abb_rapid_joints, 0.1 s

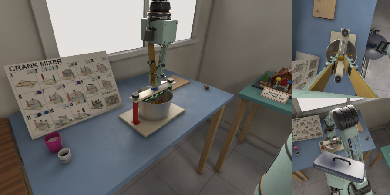R joints -28 29 123 0 28 99, 571 290 196, 0 0 -100, -94 -34 0, 22. Torso joints 151. Base. Camera -10 607 488, 78 -37 -51, -41 -91 3
MoveAbsJ [-28.2,28.7,123.0,-0.4,28.3,98.5], vmax, fine, tool0;
g_MoveTo 22.2;
Set_torso [150.5];
Set_base [0.0,0.0,0.0];

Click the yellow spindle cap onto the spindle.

MoveAbsJ [-28.3,29.3,123.1,-0.5,27.6,98.6], vmax, fine, tool0;
g_MoveTo 12.4;
